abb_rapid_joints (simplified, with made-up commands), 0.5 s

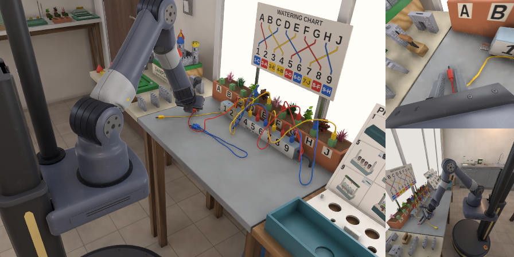R joints -24 55 96 141 19 25, 564 271 843, 54 46 -70, 65 -76 0, 26. Torso joints 518. Base. Camera -159 -787 1532, 48 70 -53, 83 -55 1
MoveAbsJ [-23.6,54.7,96.3,141.4,19.5,25.3], v10, fine, tool0;
g_MoveTo 25.8;
Set_torso [518.0];
Set_base [0.0,0.0,0.0];

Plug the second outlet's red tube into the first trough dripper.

MoveAbsJ [-23.6,56.0,95.8,143.1,20.3,23.5], v20, fine, tool0;
Set_base [0.0,-0.1,0.0];
